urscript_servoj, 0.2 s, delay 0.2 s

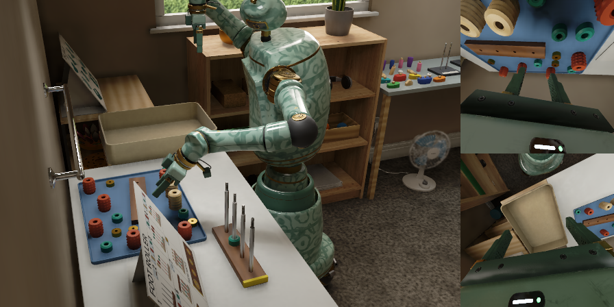R joints 143 31 -82 110 -93 129 -140, 351 -101 411, 1 -1 -100, -1 100 -1, 110. L joints 109 89 -108 112 87 -47 28, 532 444 126, 62 -13 -77, 22 98 1, 48. Torso joints 232. Base. Camera 522 1743 933, -14 -87 -47, -99 16 1
servoj([2.5013, 0.5340, -1.4353, 1.9137, -1.6292, 2.2512, -2.4497]) # right
rq_move(0) # right
servoj([1.8982, 1.5593, -1.8813, 1.9496, 1.5263, -0.8289, 0.4868]) # left
rq_move(145) # left
set_torso([0.232])
set_base([0.000, 0.000, 0.0000])

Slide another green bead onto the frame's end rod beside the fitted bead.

servoj([2.4981, 0.5348, -1.4358, 1.9150, -1.6292, 2.2494, -2.4487]) # right
servoj([1.8661, 1.2464, -1.9065, 1.5336, 1.8879, -0.6903, 0.0258]) # left
set_base([0.000, 0.000, -0.0002])
